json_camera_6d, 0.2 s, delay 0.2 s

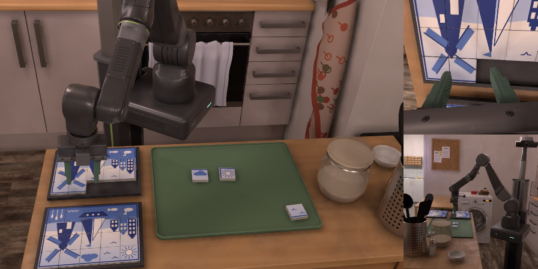R -296 108 1128, -15 80 58, 96 -3 28, 54. Base. Camera 825, 6 -80 -60
{"arm": {"position": [-0.296, 0.108, 1.128], "rotation": [-0.240, -0.601, 0.763, 0.960, -0.028, 0.280], "gripper": 0.054}, "base": [0.000, 0.000, 0.000]}

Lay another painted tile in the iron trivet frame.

{"arm": {"position": [-0.232, 0.096, 1.136], "rotation": [-0.775, -0.452, 0.441, 0.618, -0.398, 0.678], "gripper": 0.054}, "base": [0.000, 0.000, 0.000]}
